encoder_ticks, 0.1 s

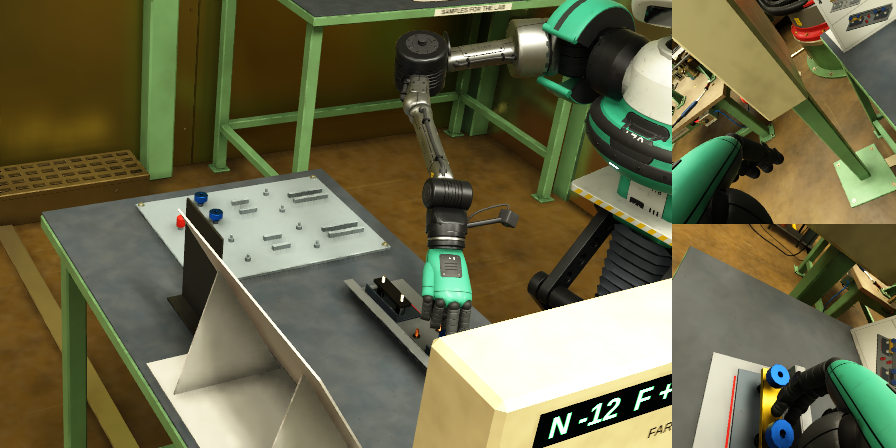R joints 86 33 -102 94 74 -38 11, 503 6 41, 0 -1 -100, 55 83 -1, 28, tips 15 25 124, 24 68 125, 6 68 125, -10 40 61, -22 40 55. L joints -4 45 51 123 63 -102 -4, 352 481 229, 0 0 -100, -100 0 0, 96, tips 15 12 123, 21 -106 124, 4 -106 125, -13 -107 122, -28 -104 102. Torso joints 284. Base. Camera 1611 939 1018, -58 -65 -49, -78 62 11
3025,2422,891,3119,2895,1614,2169,28,15,25,124,24,68,125,6,68,125,-10,40,61,-22,40,55,2004,2565,2626,3442,2763,888,1999,96,15,12,123,21,-106,124,4,-106,125,-13,-107,122,-28,-104,102,284,0,0,2048

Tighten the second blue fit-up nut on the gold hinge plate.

2989,2402,948,3022,3159,1566,1725,28,15,25,124,24,68,125,6,68,125,-10,39,63,-22,41,57,2004,2565,2625,3442,2763,889,1999,96,15,12,123,21,-106,124,4,-106,125,-13,-107,122,-28,-104,102,284,0,0,2048
